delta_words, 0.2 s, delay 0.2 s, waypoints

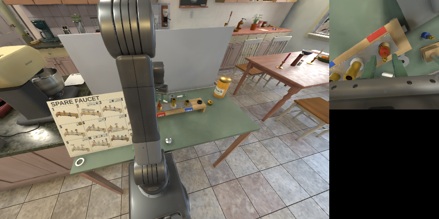R -37 498 571, 0 100 0, -97 0 23, 33. Base. Head -14 46. Camera 662, 0 72 70, 100 0 0

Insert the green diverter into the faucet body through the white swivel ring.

R right 3 up 26 near 28 cw 1 B500500500 E497500
